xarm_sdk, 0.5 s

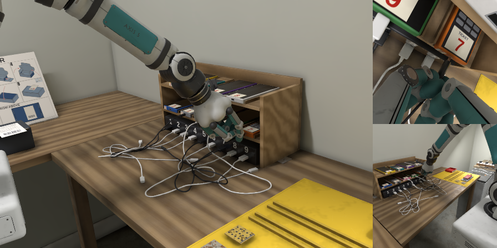R 702 -61 85, 56 -9 -82, -19 -98 -2, 5, tips 0 -5 144, -21 7 90, 5 12 148, 13 3 115, 9 -8 115. Base. Camera 165 -793 459, 45 83 -34, 86 -50 -7
arm.set_servo_cartesian([701.9, -61.1, 85.5, -178.7, -34.8, -11.5])
arm.set_gripper_position(28)
arm.move_thumb(0.0, -5.4, 143.7)
arm.move_index(-21.2, 7.0, 90.1)
arm.move_middle(4.8, 11.7, 147.6)
arm.move_ring(13.3, 3.1, 114.7)
arm.move_little(9.4, -7.7, 115.4)
base.move(0.0, 0.0, 0.0)

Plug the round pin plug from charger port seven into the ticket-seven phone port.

arm.set_servo_cartesian([705.5, -61.3, 84.4, -179.8, -34.9, -10.5])
arm.set_gripper_position(7)
arm.move_thumb(0.0, 3.8, 135.9)
arm.move_index(-20.3, 6.5, 92.7)
arm.move_middle(5.2, 7.3, 146.1)
arm.move_ring(10.4, -8.7, 103.1)
arm.move_little(14.5, 3.1, 103.8)
